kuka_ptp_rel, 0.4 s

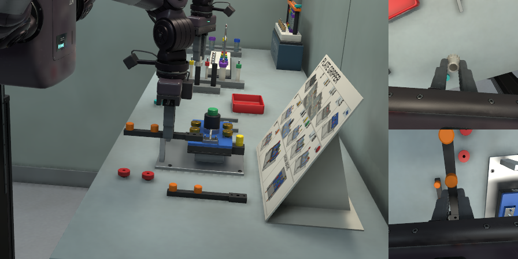R joints 134 48 -131 111 -74 24 -40, 456 -255 128, 0 1 -100, -9 100 1, 13. L joints 147 53 -136 110 -82 30 115, 441 304 183, 0 0 -100, -35 -94 0, 17. Torso joints 678. Base. Camera 653 -1411 525, -12 94 -32, 99 14 6

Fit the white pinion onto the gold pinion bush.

R: PTP_REL {A1 -3.97, A2 8.87, A3 -5.63, A4 -2.71, A5 2.07, A6 -7.88, A7 -10.62}
R: GRIP(0.0)
L: PTP_REL {A1 -0.06, A2 0.01, A3 -0.03, A4 -0.03, A5 0.06, A6 -0.04, A7 -0.02}
L: GRIP(0.0)
